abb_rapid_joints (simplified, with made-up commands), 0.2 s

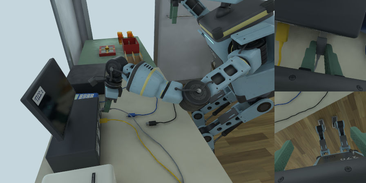R joints 159 3 -81 79 -53 106 -96, 386 48 370, 0 0 -100, 0 -100 0, 110. L joints 97 37 -45 70 50 -93 31, 686 380 59, 31 8 -95, 24 -97 -1, 17. Torso joints 355. Camera 492 940 528, 8 -83 -56, -100 -7 -3
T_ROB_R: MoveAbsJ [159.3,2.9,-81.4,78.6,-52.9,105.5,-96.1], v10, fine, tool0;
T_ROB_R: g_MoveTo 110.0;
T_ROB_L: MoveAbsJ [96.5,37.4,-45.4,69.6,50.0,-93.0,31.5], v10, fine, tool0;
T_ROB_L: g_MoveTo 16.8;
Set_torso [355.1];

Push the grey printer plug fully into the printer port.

T_ROB_R: MoveAbsJ [159.2,2.8,-81.5,78.3,-53.0,105.6,-96.4], v10, fine, tool0;
T_ROB_L: MoveAbsJ [97.8,35.9,-45.8,65.5,49.2,-91.4,29.6], v100, fine, tool0;
T_ROB_L: g_MoveTo 0.0;
